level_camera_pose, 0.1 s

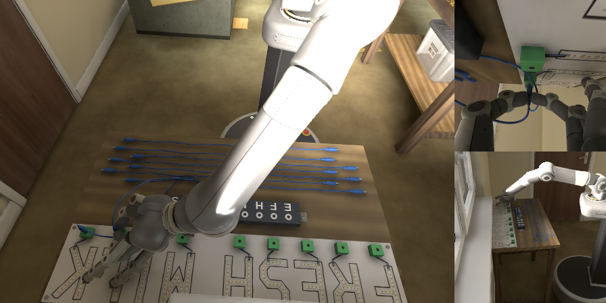R -240 595 196, -81 59 5, -6 1 -100, 2, tips 0 -15 159, 30 102 173, 0 10 162, -30 102 173. Base. Camera 645, 1 82 58, 100 -2 0
R440649299419559505494501400002t500500500i500500500m500500500r500500500 B500500500

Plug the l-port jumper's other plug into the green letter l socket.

R440648299419559505494501400012t500495499i500519488m500508498r500519487
